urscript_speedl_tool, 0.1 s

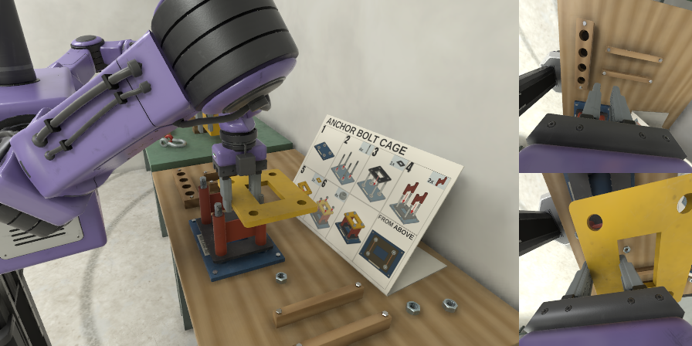R -41 348 596, 0 100 -1, 93 1 37, 47. L -172 326 1017, 0 100 0, 93 0 37, 20. Base. Camera 538, 0 43 90, 100 1 0

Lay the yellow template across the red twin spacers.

speedl(in_tool([0.239, -0.066, -0.005, 0.00, 0.00, 0.00]), a=5) # right
rq_move(153) # right
speedl(in_tool([0.000, 0.000, 0.000, 0.00, 0.00, 0.00]), a=5) # left
rq_move(200) # left
set_base([0.000, 0.000, 0.00])
